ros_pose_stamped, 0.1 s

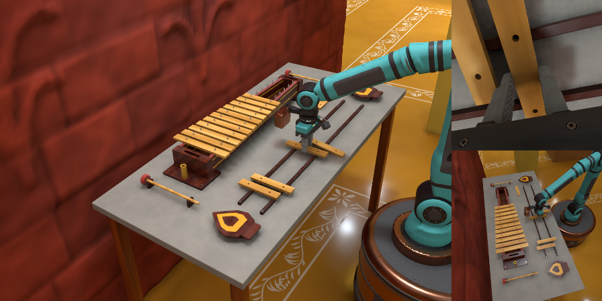R 534 -146 786, 0 0 -100, 50 87 0, 29. Base. Camera 643 1367 1800, 11 -82 -56, -99 -10 -5
pose: {position: {x: 0.5340, y: -0.1459, z: 0.7860}, orientation: {x: -0.259, y: -0.966, z: 0.002, w: 0.001}}
gripper: {position: 0.0293}
base: {forward: 0.0000, left: 0.0000, turn_left: 0.000}

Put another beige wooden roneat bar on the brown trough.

pose: {position: {x: 0.5341, y: -0.1463, z: 0.7874}, orientation: {x: -0.259, y: -0.966, z: 0.002, w: 0.001}}
gripper: {position: 0.0000}
base: {forward: 0.0002, left: 0.0001, turn_left: 0.000}
